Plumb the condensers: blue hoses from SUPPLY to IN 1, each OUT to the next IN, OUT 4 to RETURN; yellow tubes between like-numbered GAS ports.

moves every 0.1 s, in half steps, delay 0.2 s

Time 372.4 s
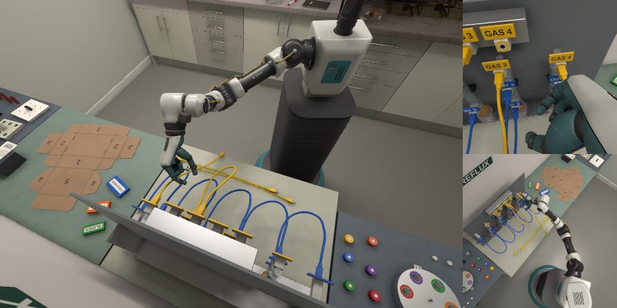C555 R462643331549580465430512430015t515526625i515568625m507543574r490540566l479539559e488645427

R505498504500498500500
R503496503
hold
B501500498
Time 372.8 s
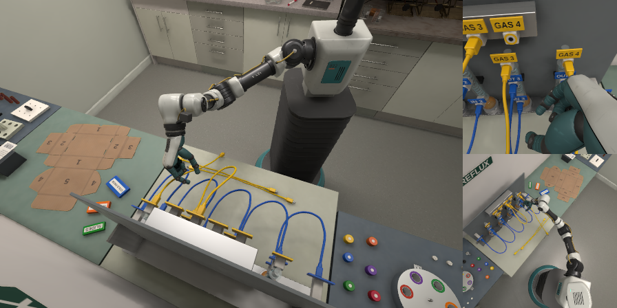C555 R463644332551580468434513426015t515526625i515568625m507543574r490540566l479539559e487644428

B505502488
B513504472
B521506455
B527507442
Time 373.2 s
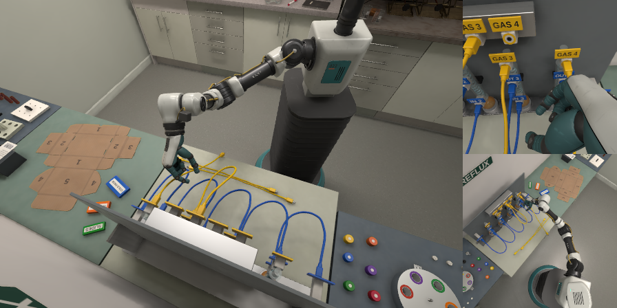C555 R462644333551580468433513426015t515526625i515568625m507543574r490540566l479539559e487644429

B529508436
B530508435
B528507438
B524506448
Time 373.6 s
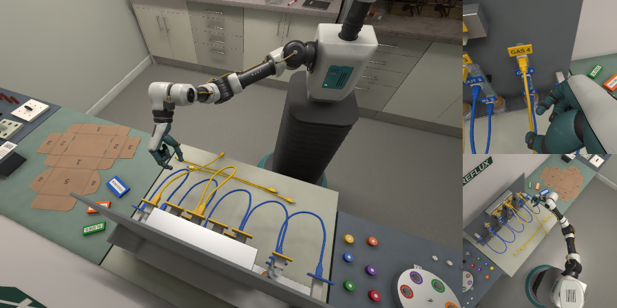C555 R445644347545580460422513438015t515526625i515568625m507543574r490540566l479539559e485644438

B518505460
B509503478
hold
hold
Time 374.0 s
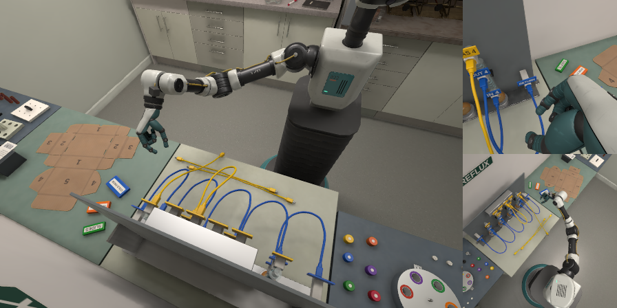C555 R431644363538580454414513451015t515526625i515568625m507543574r490540566l479539559e485644447

hold
hold
hold
hold
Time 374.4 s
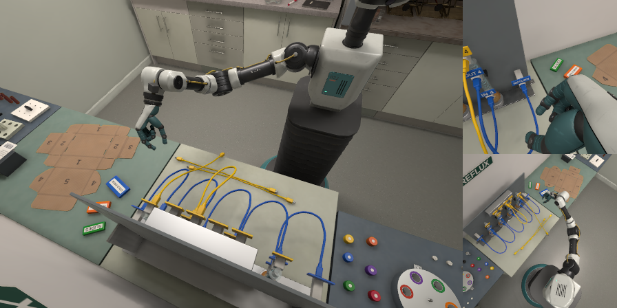C555 R430644365537580453413513452015t515526625i515568625m507543574r490540566l479539559e485644448

hold
hold
R512506503500492500500
R521520503500482500500
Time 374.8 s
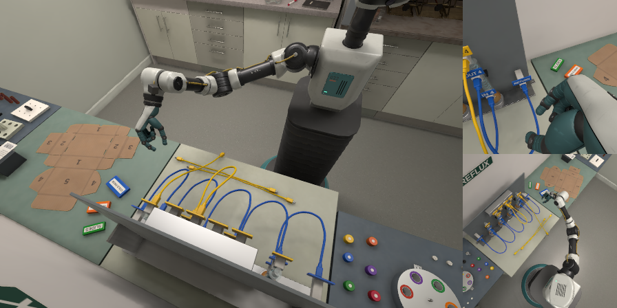C555 R430644364538580453413513452015t515526625i515568625m507543574r490540566l479539559e485644447

R531536503497470501500
R543550506496460500500
R552562510494452499500
R561572516491448500500
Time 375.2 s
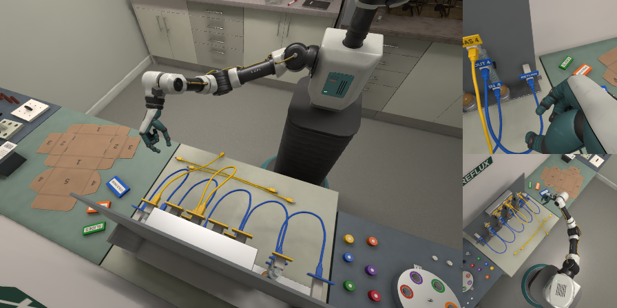C555 R434649365543580458420512442015t515526625i515568625m507543574r490540566l479539559e485644451

R565580520487446501500
R569584522484446502500
R571588523481446503500
R572590525479450502500
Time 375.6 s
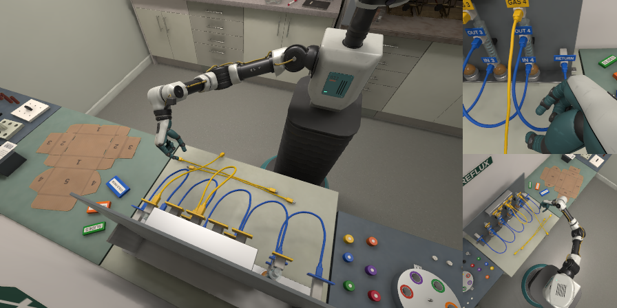C555 R446664368556578471447508416015t515526625i515568625m507543574r490540566l479539559e486644460

R573588528477452503500
R571582527476456505500
R562568523481464505500
R549552517483472503500
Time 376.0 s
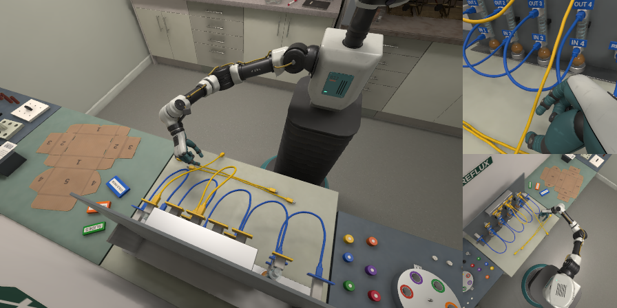C555 R461684374563575483482493402015t515526625i515568625m507543574r490540566l479539559e488649465

R534532513488482501500
R521518507495490502500
R509506504497496501500
hold
